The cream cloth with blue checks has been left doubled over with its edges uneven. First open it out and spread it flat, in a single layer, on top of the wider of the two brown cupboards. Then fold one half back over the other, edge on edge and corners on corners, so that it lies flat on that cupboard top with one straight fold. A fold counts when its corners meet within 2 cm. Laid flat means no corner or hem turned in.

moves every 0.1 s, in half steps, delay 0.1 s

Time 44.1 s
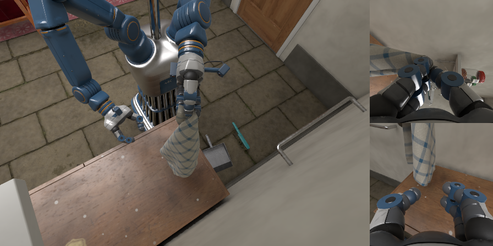C566 R464668316573541445440500420035t500470616i515528617m484528618e412582387 L508593303498527404502404473000t500504615i518492620m482492620e519575432

L506498497498476529500
L506498497500476528500
L506500497500476528500
L506498497500478528500
L506498497500478528500e486508490
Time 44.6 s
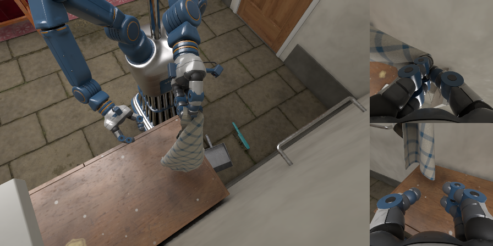C566 R464668315573541445440500420035t500470616i515528617m484528618e412582387 L510592302513527405534408478000t500504615i518492620m482491620e507576431

L506498499500476526500
L506498497500476526500
L504500497500476528500e496512484
L508500497500476528500
L508498497500478526500e503512481
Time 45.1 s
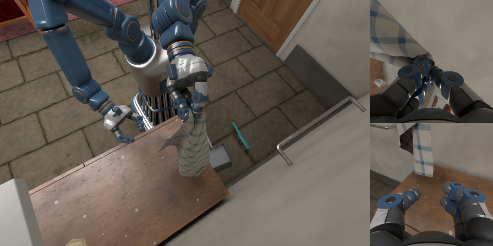C566 R463668315573540445440500420035t500470616i515528617m484528618e412582387 L511592301526532409561421489000t500504615i518492620m482491620e504579427

L504498497499482522500e508510483
L504498499499486518500
L502500500499492510500
hold
hold
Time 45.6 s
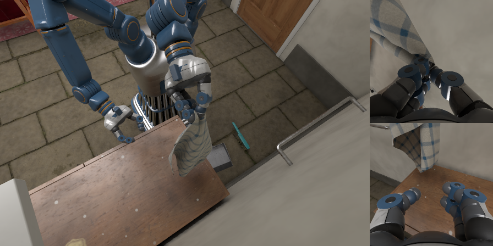C566 R464668315573541445440500420035t500470616i515528617m484528618e412582388 L513592300533537413576434500000t500504615i518492620m482491620e504582424

L500498502
hold
hold
hold
hold
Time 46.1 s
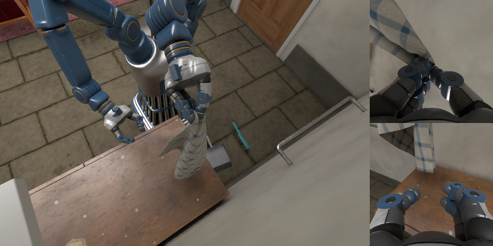C566 R464668316573541445440500420035t500470616i515528617m484528618e412582388 L513592300533537413575434500000t500504615i518492620m482491620e504582424

hold
hold
hold
hold
hold
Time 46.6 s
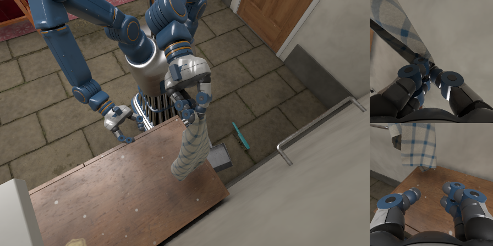C566 R464668315573541445440500420035t500470616i515528617m484528618e412582387 L513592300533537413575434500000t500504615i518492620m482491620e504582424

hold
hold
hold
hold
hold
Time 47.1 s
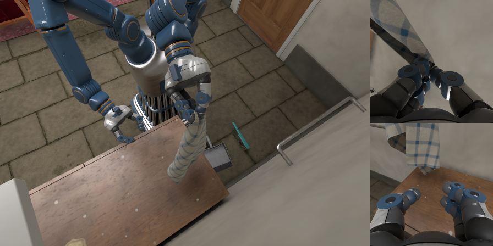C566 R464668315573541445440500420035t500470616i515528617m484528618e412582388 L513592300533537413575434500000t500504615i518492620m482491620e504582424

hold
hold
hold
hold
hold
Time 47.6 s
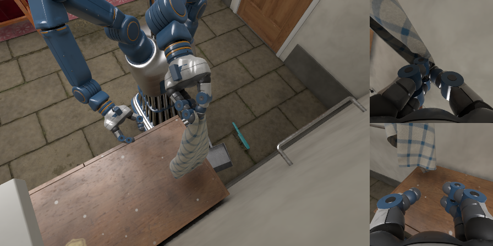C566 R464668315573541445440500420035t500470616i515528617m484528618e412582388 L513592300533537413575434500000t500504615i518492620m482491620e504582424

hold
hold
hold
hold
hold
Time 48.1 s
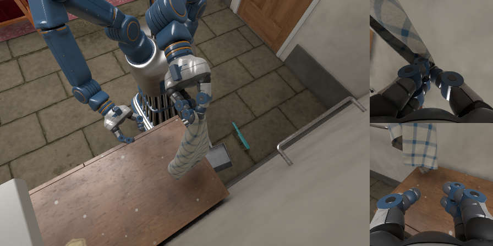C566 R464668315573541445440500420035t500470616i515528617m484528618e412582388 L513592300533537413575434500000t500504615i518492620m482491620e504582424

hold
hold
hold
hold
hold
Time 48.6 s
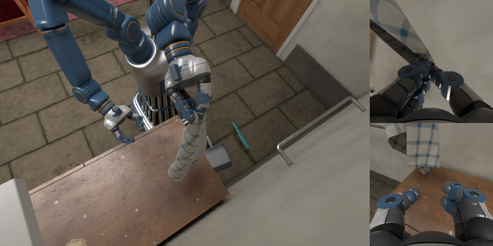C566 R464668315573541445440500420035t500470616i515528617m484528618e412582388 L513592300533537413575434500000t500504615i518492620m482491620e504582424

hold
hold
hold
hold
hold
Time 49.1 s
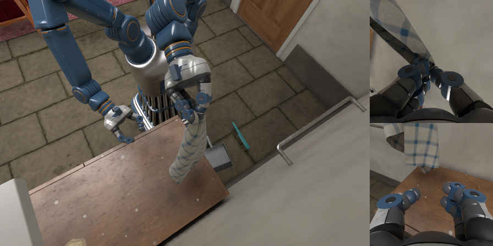C566 R464668315573541445440500420035t500470616i515528617m484528618e412582388 L513592300533537413575434500000t500504615i518492620m482491620e504582424

hold
hold
hold
hold
hold
